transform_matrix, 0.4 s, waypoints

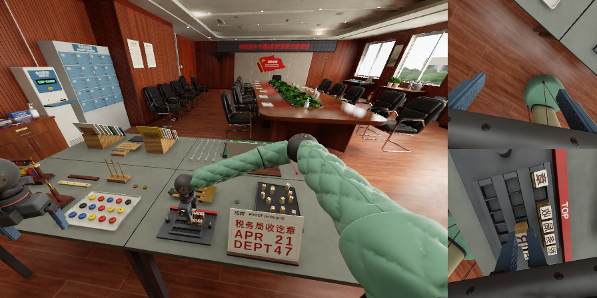R 689 -7 78, -1 0 -100, 91 -41 -1, 15. L 593 432 293, 0 0 -100, 0 -100 0, 110. Camera 150 -21 741, 84 -25 -48, -28 -96 1
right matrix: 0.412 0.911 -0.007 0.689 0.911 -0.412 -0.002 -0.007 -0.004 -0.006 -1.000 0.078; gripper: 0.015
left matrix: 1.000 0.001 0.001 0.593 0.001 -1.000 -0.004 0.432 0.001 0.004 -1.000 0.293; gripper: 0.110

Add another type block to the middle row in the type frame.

right matrix: 0.412 0.911 0.002 0.688 0.911 -0.412 0.003 -0.008 0.004 0.001 -1.000 0.054; gripper: 0.000
left matrix: 1.000 0.000 0.001 0.594 0.000 -1.000 -0.002 0.431 0.001 0.002 -1.000 0.293
